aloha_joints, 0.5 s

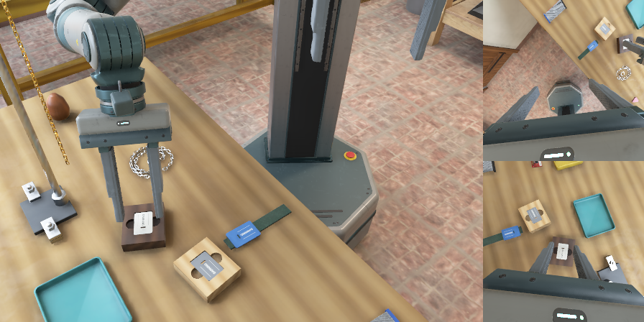R joints 43 49 -33 100 53 -88 23, 690 -401 58, 40 4 -91, 11 -99 0, 50. L joints 104 6 -86 82 103 -97 77, 599 -64 290, 0 0 -100, 0 -100 0, 128. Torso joints 738. Camera 1134 -248 616, -70 2 -71, 2 100 0
[1.820, 0.112, -1.504, 1.424, 1.802, -1.698, 1.337, 1.00, 0.747, 0.853, -0.575, 1.742, 0.921, -1.539, 0.395, 0.39, 0.738]

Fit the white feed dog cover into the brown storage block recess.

[1.820, 0.111, -1.504, 1.424, 1.802, -1.698, 1.337, 1.00, 0.900, 0.836, -0.563, 1.728, 0.983, -1.682, 0.392, 0.62, 0.738]
